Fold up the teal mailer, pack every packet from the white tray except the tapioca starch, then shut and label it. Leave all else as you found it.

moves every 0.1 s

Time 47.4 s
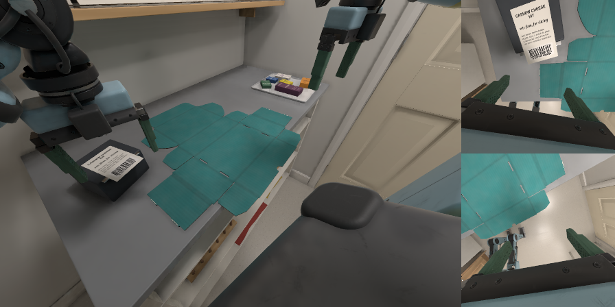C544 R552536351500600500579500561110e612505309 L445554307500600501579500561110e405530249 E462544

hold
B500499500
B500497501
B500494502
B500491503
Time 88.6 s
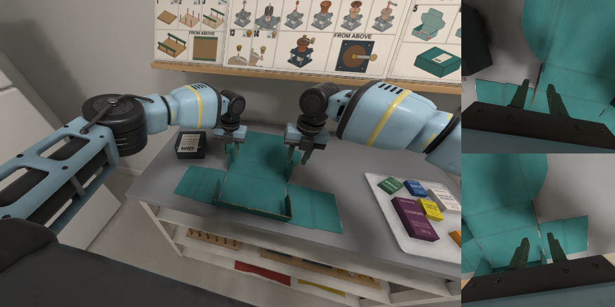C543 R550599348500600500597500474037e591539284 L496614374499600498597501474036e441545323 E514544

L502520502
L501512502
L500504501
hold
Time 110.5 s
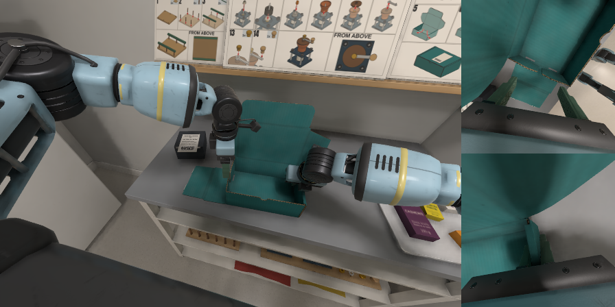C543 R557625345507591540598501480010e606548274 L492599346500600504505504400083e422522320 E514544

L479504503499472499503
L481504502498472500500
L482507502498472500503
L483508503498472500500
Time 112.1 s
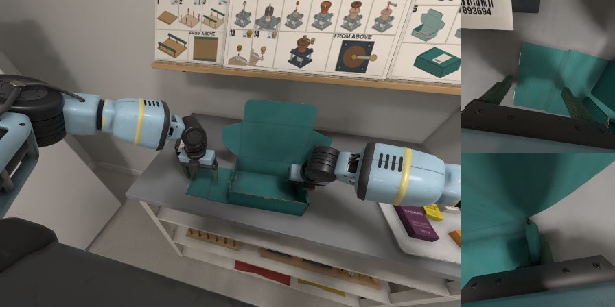C543 R559625346507591540598501481010e607548274 L469625352503600499598497481099e407536320 E514544

L500511501
hold
L500504500
hold
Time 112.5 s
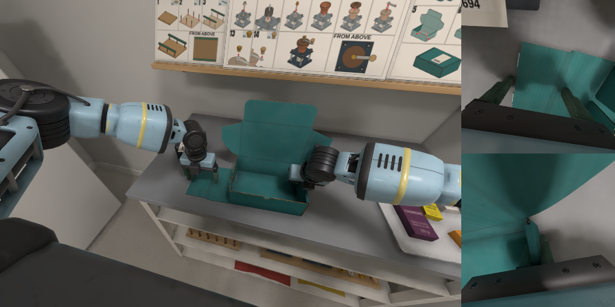C543 R559625346507591540598501481010e607548274 L469627353503600499598497481099e408537320 E514544

hold
L504502500500501499500
L508501500
L511501499
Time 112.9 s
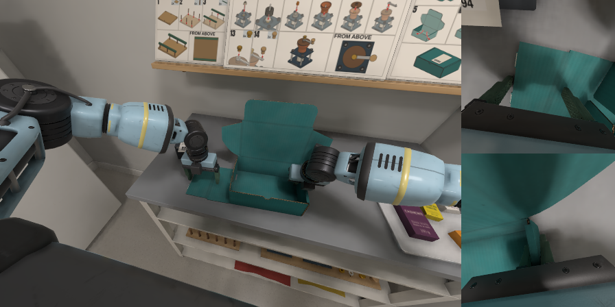C543 R559625346507591540598501481010e607548274 L471627352503600500598497481099e409537320 E514544

L512501499
L509501499
L507500499
L506496499
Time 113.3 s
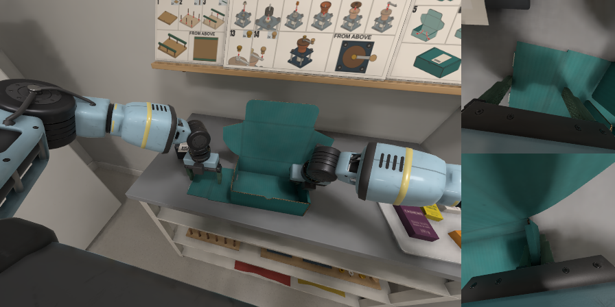C543 R560625346508591540598500480010e607548274 L473627352502600500598497481101e411537321 E514544

L506491499
L508486499e503490500
L511484498
L515482498
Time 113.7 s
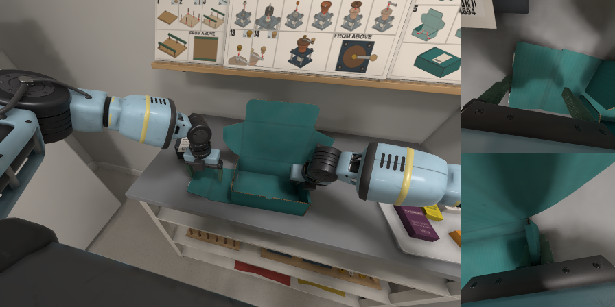C543 R560625346508591540598500481010e607548274 L474621352502600500598498481102e411533320 E514544

L518481497
L521481497499501496500
L523483496498501493507
L525485496498501490500
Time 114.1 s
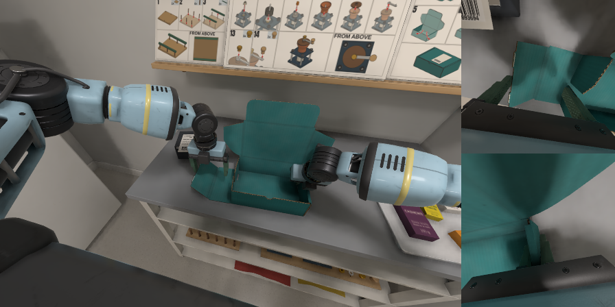C543 R561625346508591540598500480010e607548274 L479612351503600499598496481102e413530321 E514544

L523488496498501488492
L507492499498501489500
L489495503499502492500
L478494506500501494492e473499491
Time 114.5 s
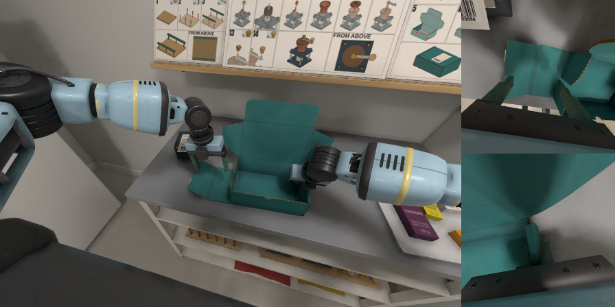C543 R560625346508591540598500481010e607548274 L479608351513599497597486480088e408530319 E514544

L474492509502501495500e471498489
L472499515508501494492e468501487
L471507522514501492500
L471509526517501491492
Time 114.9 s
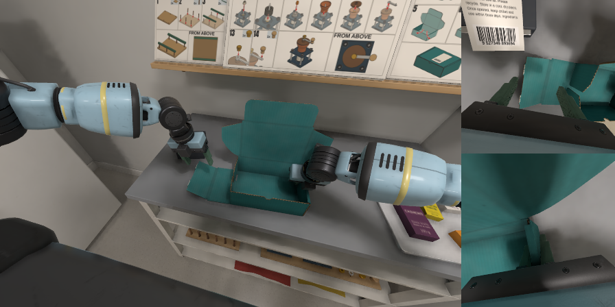C543 R559625346507591540598500481010e607548274 L467608358524597511595480476072e394530314 E514544

L471512525518501492500
L473511525518501492492
L476509522516501493500
L485505513509500496492
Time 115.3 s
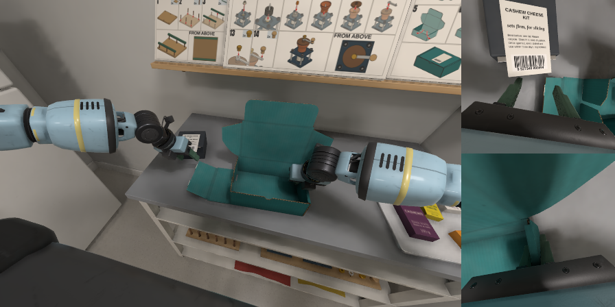C543 R560625346507591540598500481010e607548274 L456612368534588533592476470056e381537306 E514544

L495502504503500498500
L500500501501500499492
L501501500500500500500
L500501500500500501492e503496502
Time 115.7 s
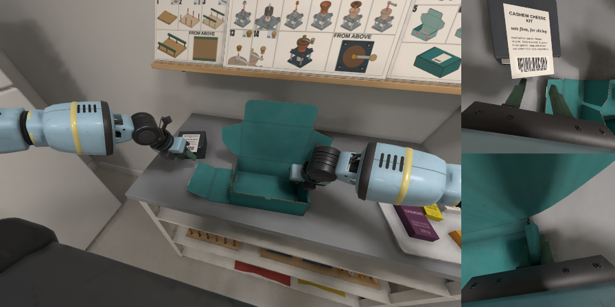C543 R559625346507591540598500481010e607548274 L456612368535587534592475469040e380537305 E514544

hold
L500500501500500500492
hold
L500501501499500500492
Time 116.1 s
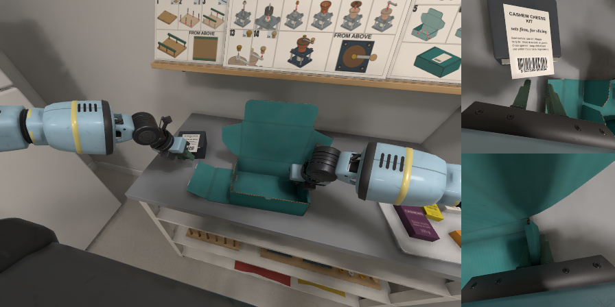C543 R559625346507591540598500481010e607548274 L456612368535587534592476469024e380536305 E514544

hold
L500500500500500500493
L500500500
L501504500
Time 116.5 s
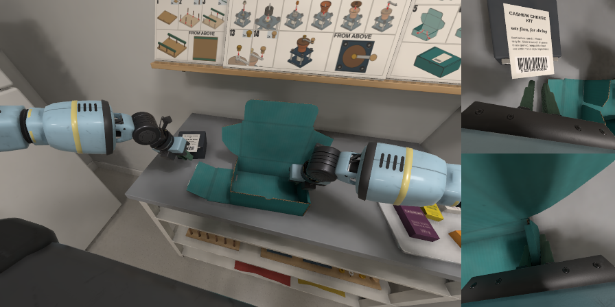C543 R559625346507591540598500481010e607548274 L456612368535587534592476469015e380536305 E514544

L503516500500499500500
L506525498
L511524497
L514513497500500500511
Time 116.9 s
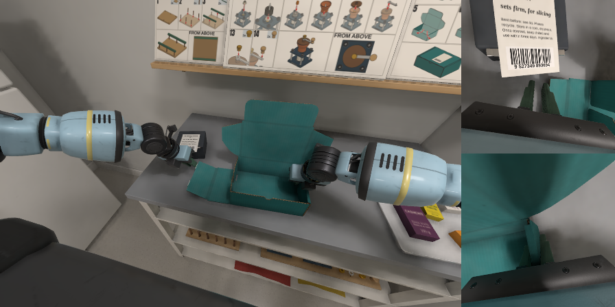C543 R559625346507591540598500481010e607548274 L459621367534587535592476470016e383540308 E514544

L514493498
L520478496500500499520e507488504
L523472496e508485504
L525475495499501500522e511488506
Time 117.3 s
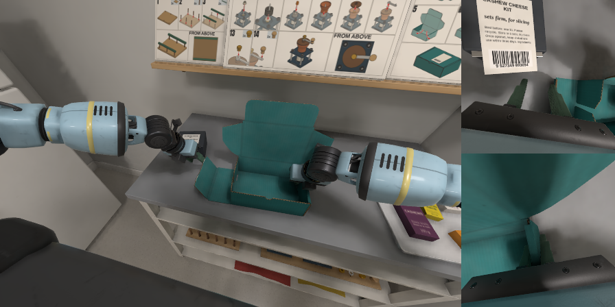C543 R560625346507591540598500481010e607548274 L466611366534587535592475471049e385536309 E514544

L524473498e512486506
L525478497500501500526
L529482497
L531490497500500500518
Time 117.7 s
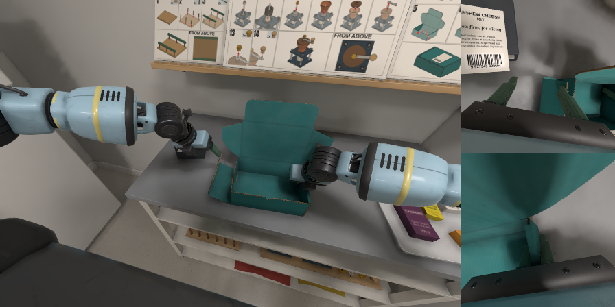C543 R560625346507591540598500481010e607548274 L477602365534587535592475470089e392531312 E514544

L532497496
L533503495e527497512
L531509495
L530512495500500500494
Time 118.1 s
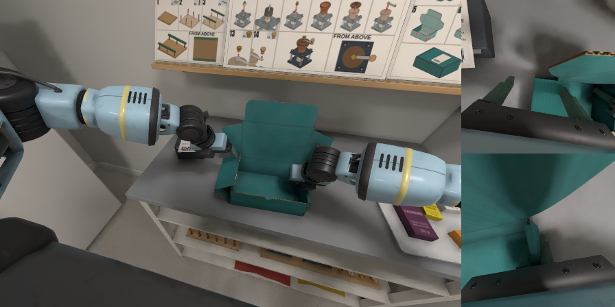C543 R560625346508591540598500481010e607548274 L491605363534587535592476471092e403531318 E514544

L529512495499501499500
L528508494499501499492
L525504494e522500506
L523502494500500500492e522497505
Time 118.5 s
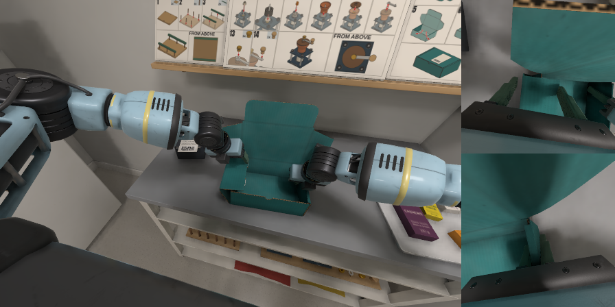C543 R560626346508591540598500481010e607548274 L502607360535587534592474470073e413533321 E514544

L521501496
L517502497500501499492
L509501499
L502502500500500500492
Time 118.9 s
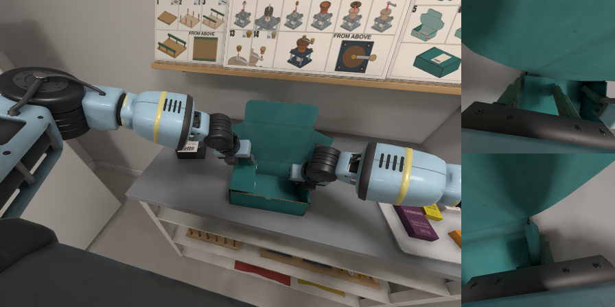C543 R560625346507591540598500481010e607548274 L508607358536587534592474470057e418533322 E514544

L500501500
L500501500500500500495
hold
hold
hold
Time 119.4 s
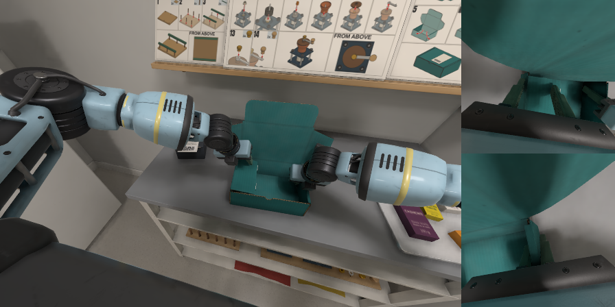C543 R560625346507591540598500481010e607548274 L508607358536587535592474470052e419533322 E514544

R499505501501500500506 L501506499500498506495
L501512498502495511500
L501516497502494513493
L499520498501495512500
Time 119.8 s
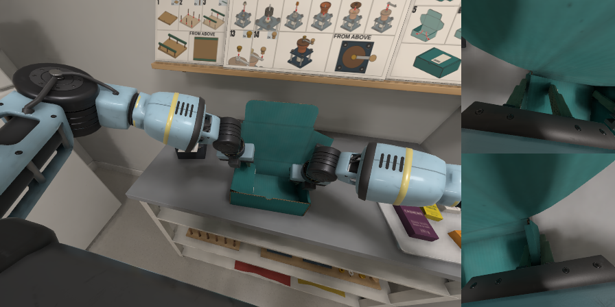C543 R560625346507591540598500481010e607548274 L507610359521590539596488476043e426532323 E514544

L497522499501496509492
L494522500501496507500
L494521500500498505492e510506501
L492515502
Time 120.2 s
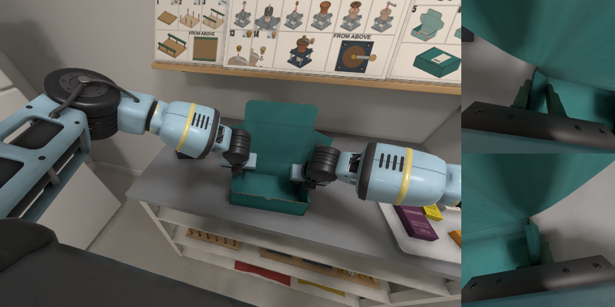C543 R560625346507591540598500481010e607548274 L505618358508590542598500481029e433534323 E514544

R500505501 L493513501499500501492
L492511499
L493510498500500500492
L493508498
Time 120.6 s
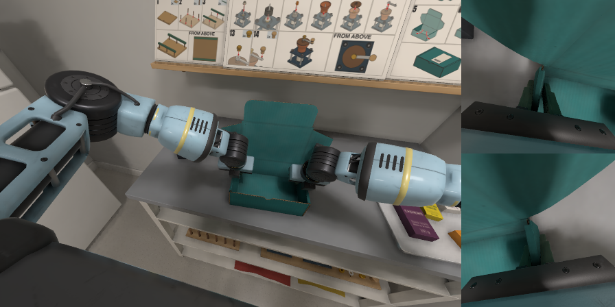C543 R559625346507591540598501481010e607548274 L503621358508590542598500481017e431535323 E514544

L496507498499500501493
hold
L499504499499500501495
hold
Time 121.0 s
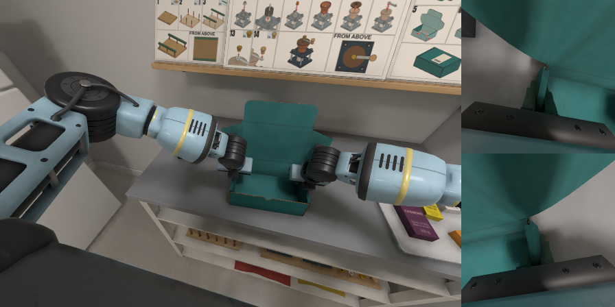C543 R559625346507591541598501482010e607548274 L502622358508590542598500481010e431536324 E514544

hold
hold
L500504499499500500497
L500504499499500500497
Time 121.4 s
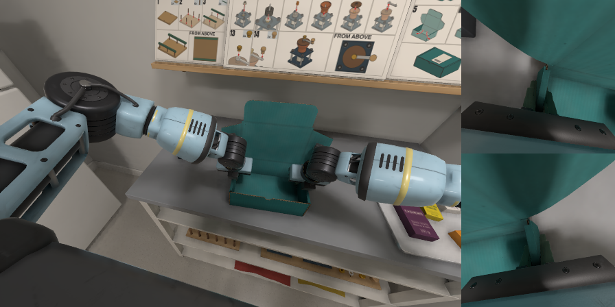C543 R559625346507591541598501482010e607548274 L502622358508590542598500482009e431536324 E514544

L500504499499500501497
L500503499499501501497
L500503499499501500497
L500503499499500500497
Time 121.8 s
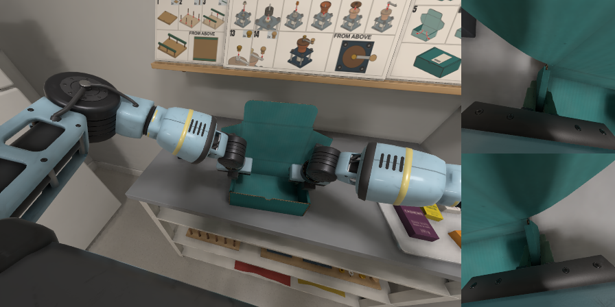C543 R559625346507591541598501482010e607548274 L502622357508590542598500481009e431536323 E514544

L500503499499500500497
L500503499499500500497
L500506499
L500510499
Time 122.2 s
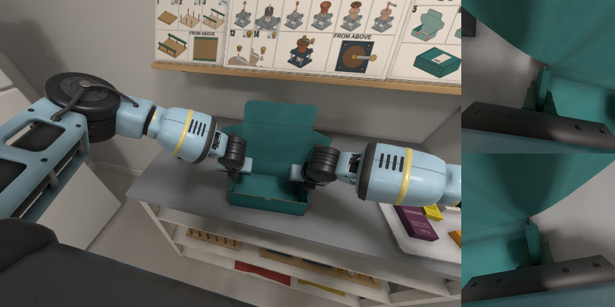C543 R559625346507591541598501482010e607548274 L502622358508590542598500482009e431536324 E514544

L500515499
L500519499499501500507
L500523499
L500525499
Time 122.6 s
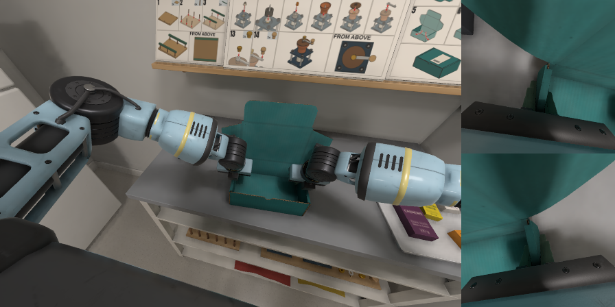C543 R559625347507591541598501482010e607548275 L502624358508591541598500482010e432537324 E514544

L500524499
L500522500501501501507
hold
L500521501
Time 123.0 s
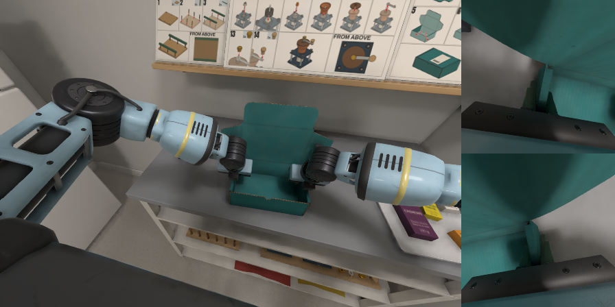C543 R559625347507591540598501481010e607548275 L502625358507592539598500482010e432538324 E514544

Le505509501
hold
hold
hold
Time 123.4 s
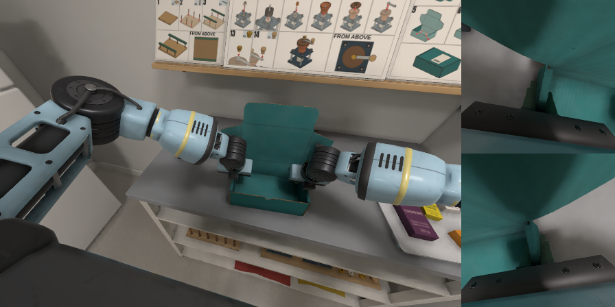C543 R559625346507591540598501481010e607548275 L502624357507592539598500482010e432537324 E514544

R502501501501500499514 L500512502503501499515
R502498500501500499525 L500502502503501499524
R503495500 L500492501
R503490498 L499480500e497485498
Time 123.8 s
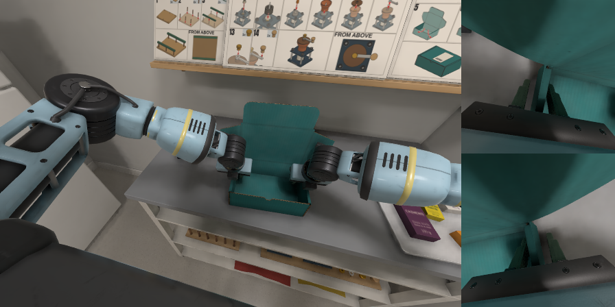C544 R560623345508591540598500481035e607547273 L501622356507592539598500481034e430536323 E514544

R501477494 L498466495e493475496
R500465490 L497458490502500500500
R503458487e511475489 L496459489
R509461484e514476485 L494463490500501501508
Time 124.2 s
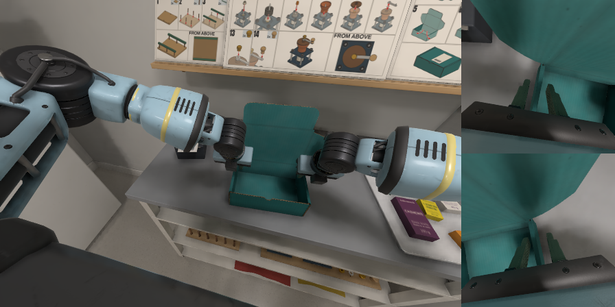C543 R561608341508591542598500482035e611540270 L500605352508591541598500481034e426526321 E514544

R528475483e524486474 L484470492497509501500
R547491481499501500500e531495464 L472478493494518502512
R557502481e533502458 L464481494492523502500
R557504481498500501500e529504458 L463479496493525502504
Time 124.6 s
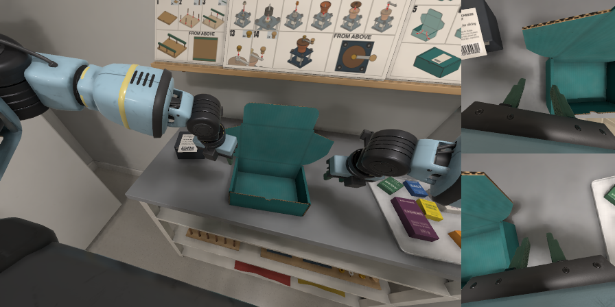C543 R580604333508591541598500481035e623536256 L488594350515594531589500455055e411520317 E514544

R558507480e525505458 L468481502495525500500
R557505481498500500512 L477483507497525498500
R558506480492501501500 L484485511500524495500
R557508478486502503514 L490489513502523493500
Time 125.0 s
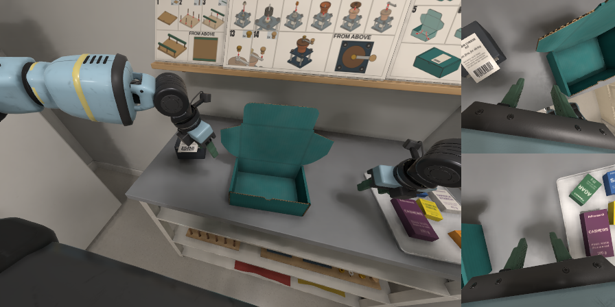C543 R605606324506594533598501480053e632538239 L478587353529593521567496426055e394522311 E514544

R556506478484502503500 L492488516503522492500
R556506478483502503512e503500491 L493488517503522491500
R556506477483503504500e500497500 L494488517503522491500
R553507479483503504503e498499504 L494488517504522491500
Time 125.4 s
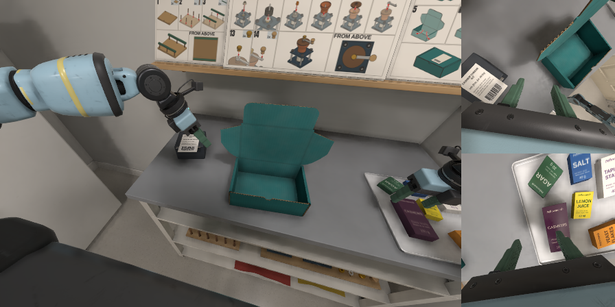C543 R629609315501600510597501476073e634539234 L476581360546588513539493408055e387528309 E514544

R540516484488501502500 L495486517504522491500
R524525490493500501500 L494488517503522491500
R511517496497501500500 L494487517504523491500
R503506499 L493487516504523491500
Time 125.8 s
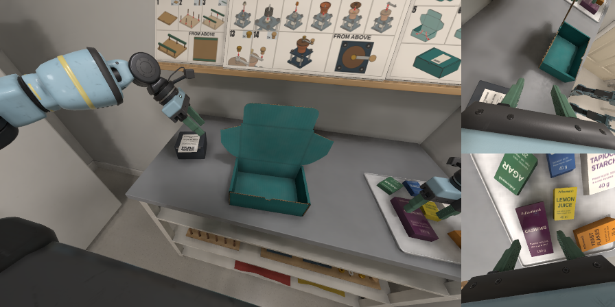C543 R639616311499600500597501475073e633542236 L473575367560580499505495400055e388534310 E514544

R500501500500500499500 L493487516504522491500
L494488514504521492500
L496493509502513495500e512501507
hold
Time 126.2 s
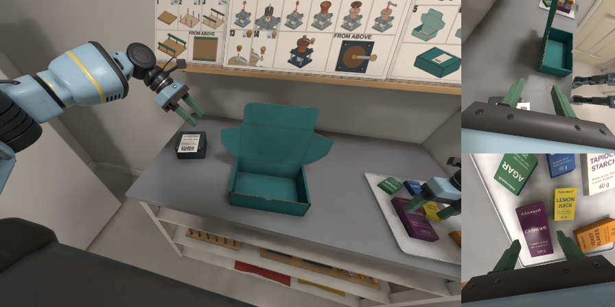C544 R638615310500600500597500475073e633541236 L470570372566574486481499402055e394536314 E514544

hold
R500498500500500500500
hold
R499504500
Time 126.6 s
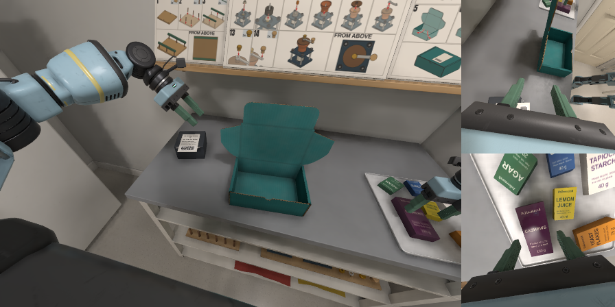C543 R639615310500600500597500475073e633541236 L470570372565574487481499402055e394536314 E514544

R498514499
R497524497500499500500
R498524497e499505503
R499517499
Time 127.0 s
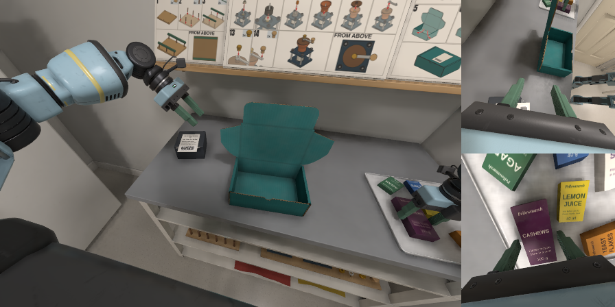C543 R638624309500600500597500476073e633544237 L470570372565574487481499402055e394536314 E514544

R499508500
hold
R500501500
R501500500500500500495
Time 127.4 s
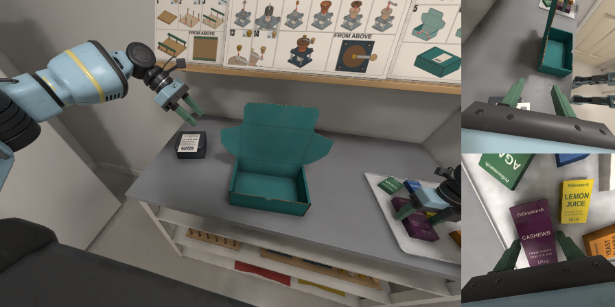C543 R637625309500600500597500476073e633544237 L470570372565574487481499402055e394536314 E514544

hold
R500500500500500500495
hold
R500500500500500500495
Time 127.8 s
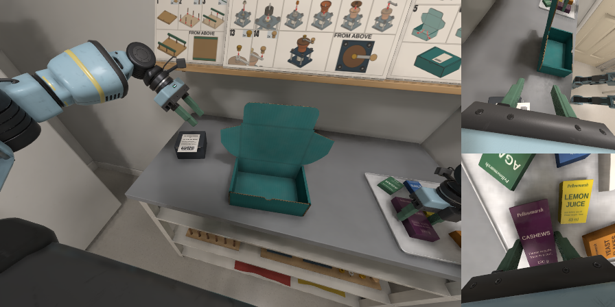C543 R638625309500600500597500476059e633544237 L471570372565574487481499402055e394536314 E514544

hold
R500500500500500500495
hold
R500501500500500500495
hold
R500501500500500500504
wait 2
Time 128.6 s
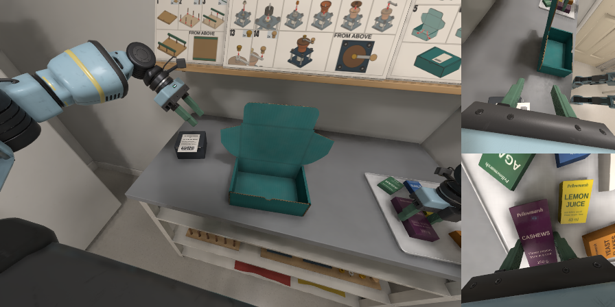C543 R638625309500600500597500476057e633544237 L471570372565574487481499402055e394536314 E514544

R499484500
R494469501
R477468506500499500500
R458478509500498500500
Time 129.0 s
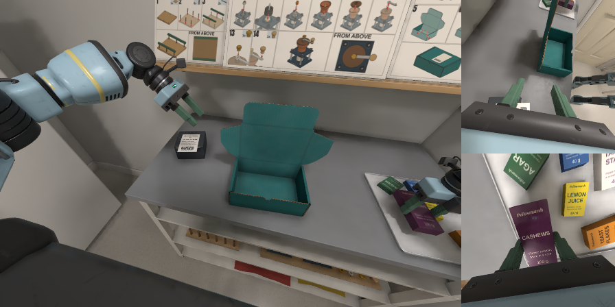C543 R631615311500600500597500477057e633541236 L470570372565574487481499402055e394536314 E514544

R447486512500498500500e494490514
R444490513500498500500e491490521
R442491513500498500500e489493524
R442492512500498500500e488495524
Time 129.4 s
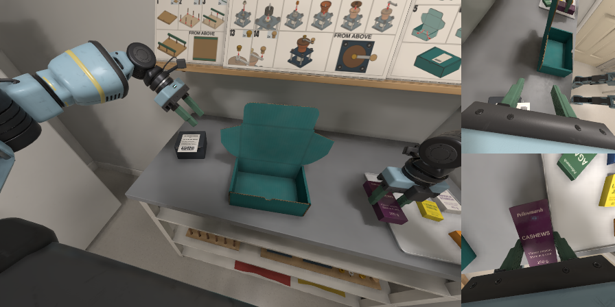C543 R606610316500600500598500480057e630538244 L471571372565574487481499402055e394536314 E514544

R443491513500498501500e485493527
R444491514500498501500e481493531
R444492515e479494531
R444492515500499500500e476495532
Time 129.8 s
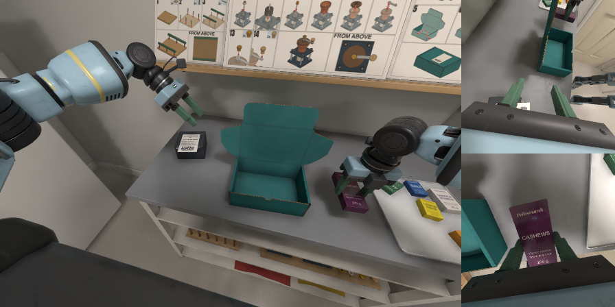C543 R582607323500600500598500482057e622535257 L471571372565574487481499402055e394536314 E514544

R446493515e474496531
R446492517e470496532
R446492517e467495531
R446493517e465496529
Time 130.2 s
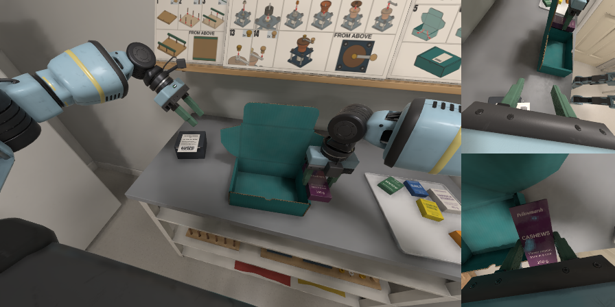C543 R559603330500600499598500482057e609533271 L470571372565574487481499402055e394536314 E514544

R447494517e463498527
R451501515e463503525
R468516510e474509517
R487531504e489516508
